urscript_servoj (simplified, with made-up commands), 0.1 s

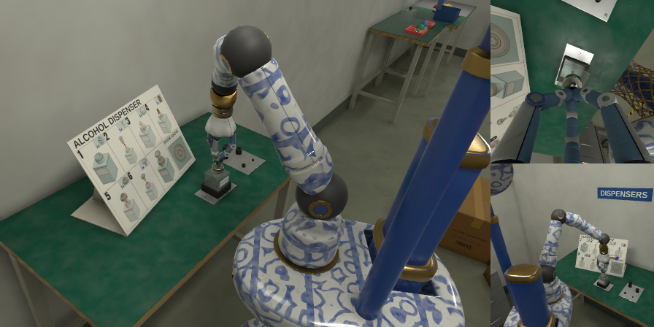R joints 7 33 -56 113 36 52 138, 319 -320 138, 1 0 -100, -77 64 0, 0, tips 0 -8 144, 6 3 144, -7 3 144. Torso joints 534. Base. Camera 226 635 792, 1 -82 -57, -99 -8 10
servoj([0.1249, 0.5836, -0.9722, 1.9780, 0.6240, 0.9110, 2.4036])
rq_move(255)
set_thumb([0.000, -0.008, 0.144])
set_index([0.006, 0.003, 0.144])
set_middle([-0.007, 0.003, 0.144])
set_torso([0.534])
set_base([0.000, 0.000, 0.0000])

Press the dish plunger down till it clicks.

servoj([0.1335, 0.5961, -0.9609, 1.9797, 0.6343, 0.9042, 2.3971])
rq_move(203)
set_thumb([0.000, -0.023, 0.151])
set_index([0.020, 0.011, 0.150])
set_middle([-0.020, 0.011, 0.151])
set_torso([0.532])
set_base([0.000, 0.000, 0.0002])
